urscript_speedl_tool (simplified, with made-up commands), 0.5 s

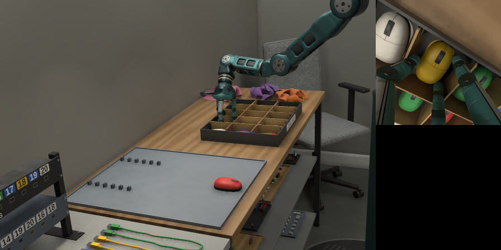R 112 655 1952, -2 100 -8, 40 8 91, 61, tips 0 -43 159, 31 18 164, -32 18 164. Base. Camera 701, -2 32 95, 100 7 0

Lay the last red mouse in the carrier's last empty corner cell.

speedl(in_tool([-0.002, -0.004, -0.070, 0.00, 0.00, 0.00]), a=5)
rq_move(151)
set_thumb([0.000, 0.000, 0.000])
set_index([0.000, 0.000, 0.000])
set_middle([0.000, 0.000, 0.000])
set_base([0.000, 0.000, 0.000])
